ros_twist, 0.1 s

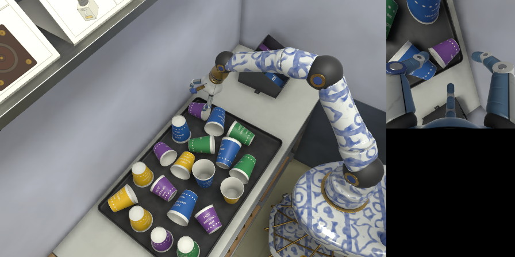R 607 -305 135, 37 -13 -92, 20 -96 21, 92, tips 0 -55 146, 47 27 146, -47 27 146. Base. Camera 439 492 1111, 16 -54 -83, -98 -17 -7

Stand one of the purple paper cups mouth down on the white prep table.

twist: {linear: {x: 0.010, y: 0.007, z: -0.017}, angular: {x: -0.01, y: 0.02, z: -0.07}}
gripper: {position: 0.093}
thumb: {thumb_x: 0.000, thumb_y: 0.000, thumb_z: 0.000}
index: {index_x: 0.000, index_y: 0.000, index_z: 0.000}
middle: {middle_x: 0.000, middle_y: 0.000, middle_z: 0.000}
cmd_vel: {linear: {x: 0.000, y: 0.000}, angular: {z: 0.00}}
